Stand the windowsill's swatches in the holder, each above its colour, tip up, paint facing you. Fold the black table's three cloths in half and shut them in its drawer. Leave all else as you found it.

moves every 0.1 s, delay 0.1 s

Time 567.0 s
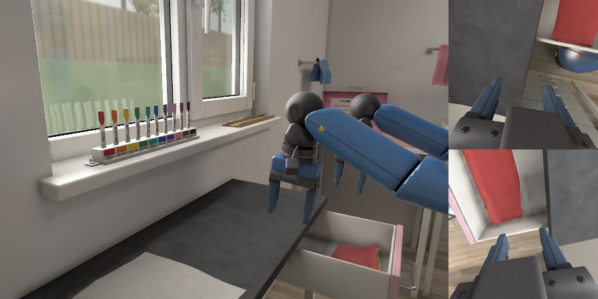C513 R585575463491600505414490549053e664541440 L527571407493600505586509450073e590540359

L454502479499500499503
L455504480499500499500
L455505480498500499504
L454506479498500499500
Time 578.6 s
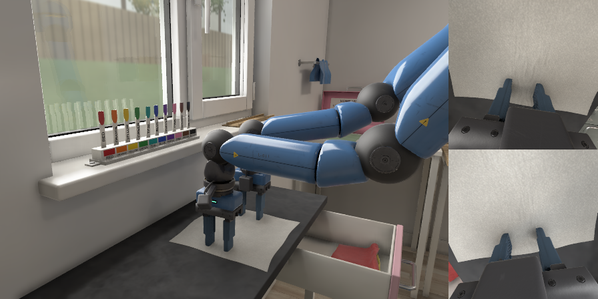C513 R515593453500600500412500548043e592513447 L494592413500600500588500452038e563527373

hold
R501503500
hold
R501504500499500499492 L500502500500500500492
hold
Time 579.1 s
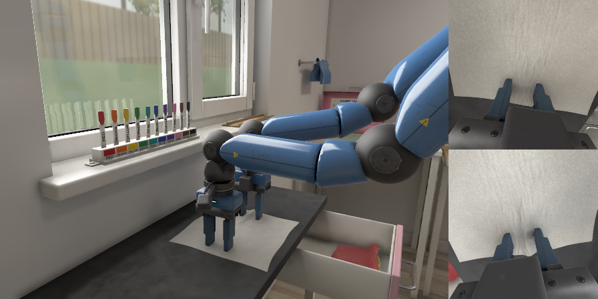C513 R515593453500600500412500548030e592512447 L494592413500600500588500452038e563527373

hold
hold
R501503500
hold
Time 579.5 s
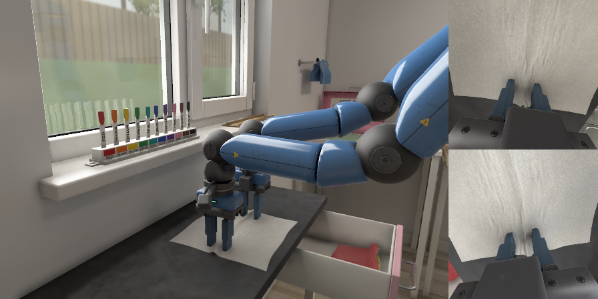C513 R515593453500600500412500548030e592512447 L494592413500600500588500452030e563527373

R501504500500500500495 L500502500500500500495
hold
hold
hold
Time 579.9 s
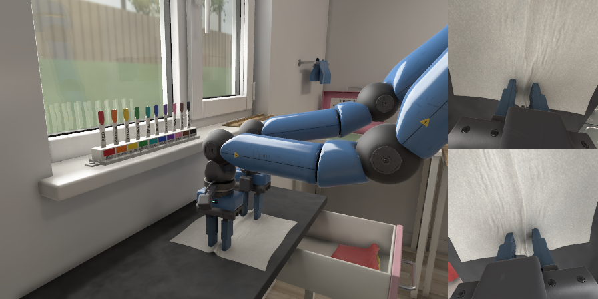C513 R515593453500600500412500548026e592512447 L494592413500600500588500452025e563527373

hold
hold
R501503500500500499492 L499503500500500500493
hold
R501504500
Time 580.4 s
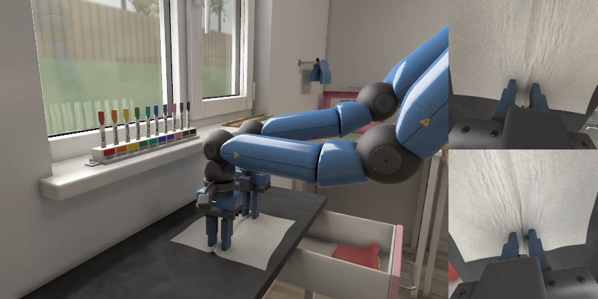C513 R515593453500600500412500548018e592512447 L494592413500600500588500452023e563527373

L500502500
R501504500499500500494 L500502500500500500493
hold
R502504500500500499494 L499503500500500500494
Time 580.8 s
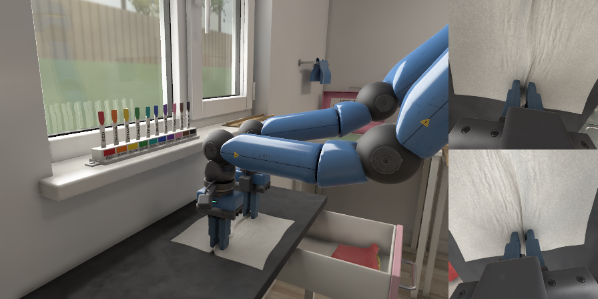C513 R515593453500600500412500548013e592512447 L494592413500600500588500452012e563527373

R502504500500500499494 L499503500500500500494
R502504499500500499495 L500503500500500500495
hold
hold
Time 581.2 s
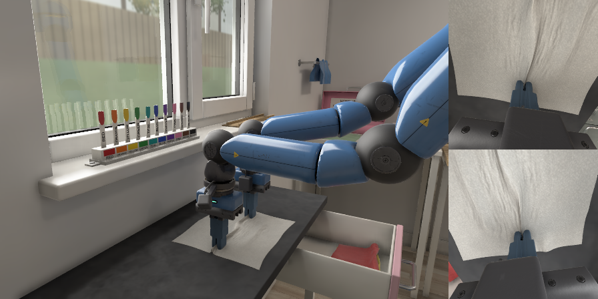C513 R515593453500600500412500548002e592512447 L494593413499600500588500452002e563527373

hold
hold
R502503499 L500504500
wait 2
R502497499499500500500 L500497500
R502490499 L500491500501499501500
R501484500500499501500 L500484500
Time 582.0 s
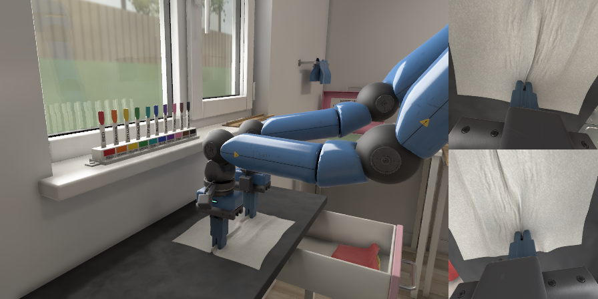C513 R516592453500600499412500548002e594514447 L494591413499600500588501452002e564528373

R501480500501498502500 L501480499
R502478499501499502500 L502477499501499501500
R502475499501500502500 L503475500501499503500
R503472500502500503500 L503472500502500503500
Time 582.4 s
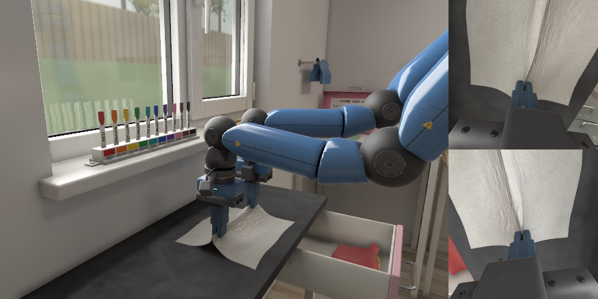C513 R516582453497600500412498547002e598518446 L495582413497600502588503453002e566529372

R503469500502500503500 L503469500502500503500
R506469500502500503500 L505468500502500504500
R509469501503500504500 L508469501502500504500
R513471502503500505500 L513471502502500504500
